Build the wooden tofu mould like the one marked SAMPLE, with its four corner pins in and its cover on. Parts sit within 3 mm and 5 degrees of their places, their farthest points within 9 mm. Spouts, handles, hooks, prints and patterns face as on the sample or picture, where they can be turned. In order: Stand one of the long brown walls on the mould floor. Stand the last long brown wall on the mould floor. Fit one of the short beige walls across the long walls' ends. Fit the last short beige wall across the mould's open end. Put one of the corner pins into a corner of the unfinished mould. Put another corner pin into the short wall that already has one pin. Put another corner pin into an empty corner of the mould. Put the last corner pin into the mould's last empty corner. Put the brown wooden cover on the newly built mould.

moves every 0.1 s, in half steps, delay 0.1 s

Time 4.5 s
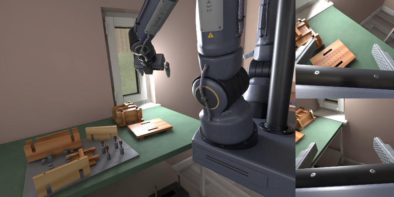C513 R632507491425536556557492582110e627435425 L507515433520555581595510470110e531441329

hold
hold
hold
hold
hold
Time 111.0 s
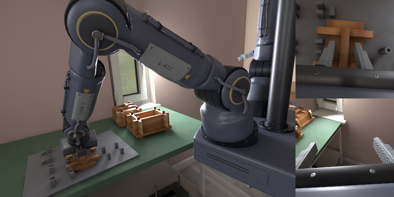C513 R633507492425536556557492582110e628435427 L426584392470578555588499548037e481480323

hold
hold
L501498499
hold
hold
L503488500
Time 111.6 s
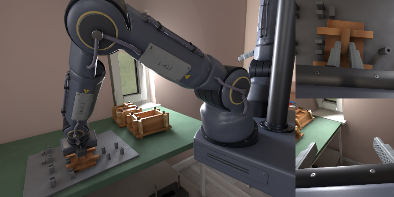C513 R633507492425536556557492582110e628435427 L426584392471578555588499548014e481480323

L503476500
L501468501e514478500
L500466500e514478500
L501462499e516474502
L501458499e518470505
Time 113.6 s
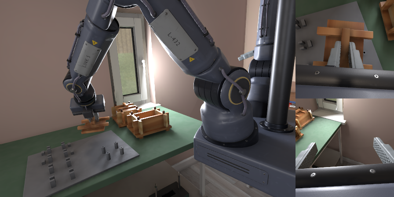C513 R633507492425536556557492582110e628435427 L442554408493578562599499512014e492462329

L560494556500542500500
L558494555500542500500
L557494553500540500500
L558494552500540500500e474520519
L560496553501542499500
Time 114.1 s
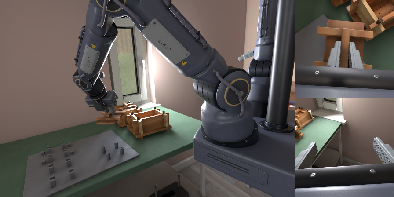C513 R633507492425536556557492582110e628435427 L457552422515579560597500476014e487465335

L558494552501542499500
L558494552501540501500
L558494552501540501500
L557494551500540500500
L557496551500542500500
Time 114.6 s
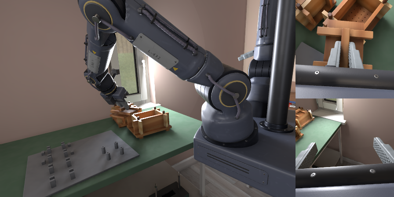C513 R633507492425536556557492582110e628435427 L472552436536578551582500443014e480470345

L556496549500540500500e472528552
L557498548500540500500e472532555
L558500549501540499500
L558506552501540499500
L553520549500532500500
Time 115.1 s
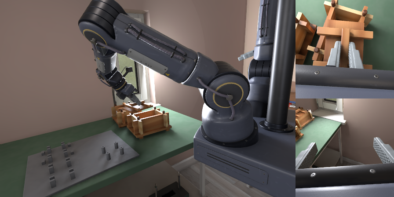C513 R633507492425536556557492582110e628435427 L486552449552578535556500417014e473478360

L549534545500522500500
L532540527500512500500
L513536510
L503522500
hold
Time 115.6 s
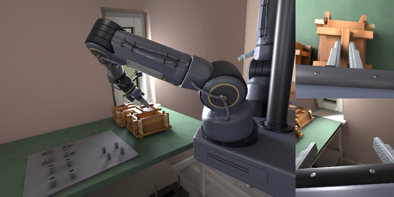C513 R633507492425536556557492582110e628435427 L494560457557578527543499410014e471484370

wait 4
L500498497
hold
hold
hold
L500504500
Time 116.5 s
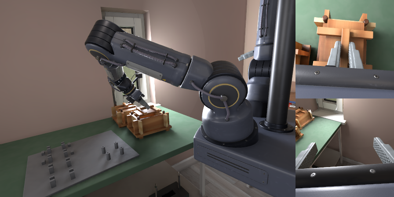C513 R633507492425536556557492582110e628435427 L494561456557578527543499410014e471484370

L500512500
L500516500
L501516499
L501516499e494514500
L501514499e494514500
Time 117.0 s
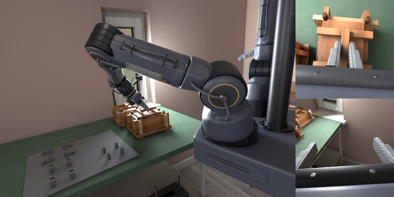C513 R633507492425536556557492582110e628435427 L494565457557578527543499410014e470486370

L501508499
hold
hold
L501500499500500500531
hold
hold
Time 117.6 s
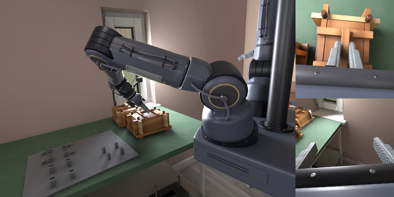C513 R633507492425536556557492582110e628435427 L494566457557578527543499410015e470487370

hold
hold
hold
L499494499
L497478497
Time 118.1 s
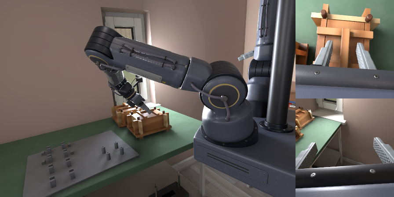C513 R633507492425536556557492582110e628435427 L494566457557578527543499410045e470487370

L493458496
L483436491
L471422484
L465420481e512470475
L466432482e509480478
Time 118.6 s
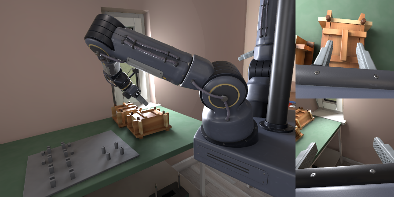C513 R633507492425536556557492582110e628435427 L489550454556578527543500410045e473479366

L475448485
L483466488
L492482494
hold
hold
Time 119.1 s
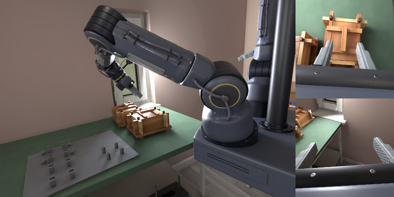C513 R633507492425536556557492582110e628435427 L484542452557578527543499410045e474477364

hold
hold
hold
hold
hold
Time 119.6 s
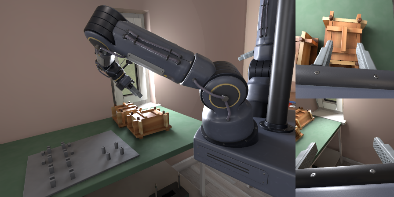C513 R633507492425536556557492582110e628435427 L484542452557578527543499410045e474477364

hold
hold
hold
hold
hold
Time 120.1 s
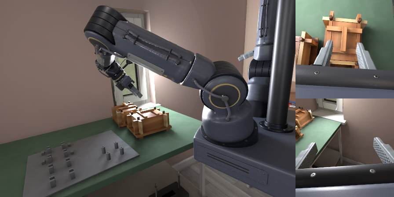C513 R633507492425536556557492582110e628435427 L484542452557578527543499410045e474477364

done
